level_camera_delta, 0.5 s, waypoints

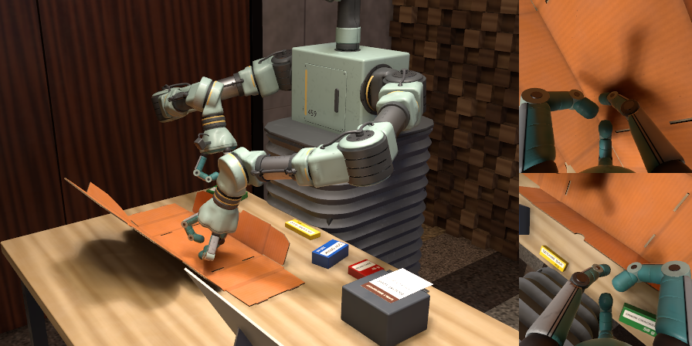R -91 553 1434, 17 93 -32, -58 36 74, 10, tips 0 0 147, 17 9 108, -16 10 109. L -135 642 1237, -37 92 14, 77 22 60, 12, tips 0 -3 144, 16 -10 108, -17 -10 109. Base. Camera 657, 0 34 94, 100 1 0

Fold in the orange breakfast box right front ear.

R483507554509559461501i500500500m500499501 L506517503501500497520t500537513i500500500m500500500 B500500500
